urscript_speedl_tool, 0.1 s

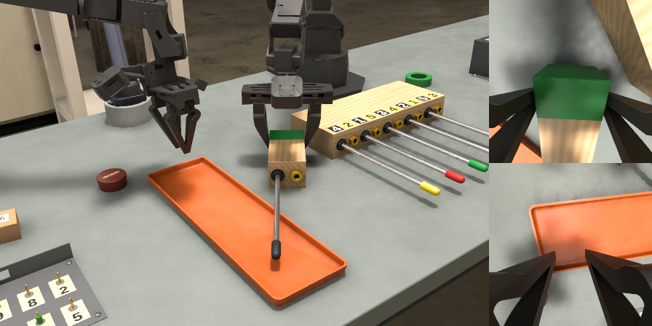R -121 349 733, 8 99 -10, 49 -12 -86, 33. L 57 389 800, -1 100 -5, 100 1 -8, 60. Camera 425, -2 47 88, 100 5 0

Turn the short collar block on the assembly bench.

speedl(in_tool([0.000, 0.000, 0.000, 0.00, 0.00, 0.00]), a=5) # right
rq_move(127) # right
speedl(in_tool([-0.004, -0.007, 0.001, 0.03, -0.02, 0.65]), a=5) # left
rq_move(63) # left
